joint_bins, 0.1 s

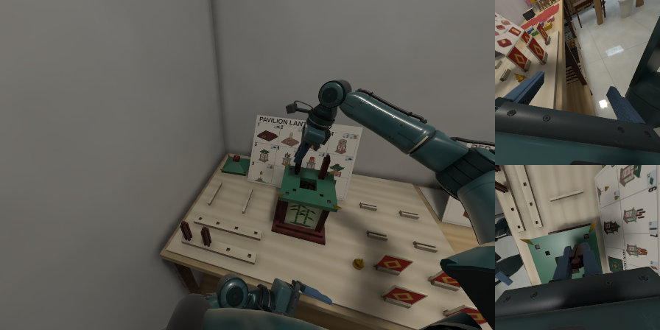R joints 73 55 -60 89 87 -92 -28, 525 -301 255, 14 22 -97, 86 -52 0, 18. L joints 13 7 -66 97 73 -58 77, 163 -195 58, -44 -81 -39, -60 58 -55, 110. Torso joints 429. Base. Camera 113 -22 590, 76 -20 -62, -26 -97 0

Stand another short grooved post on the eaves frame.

126 128 128 128 127 130 128 0 128 128 128 128 128 128 128 255 128 128 128 128
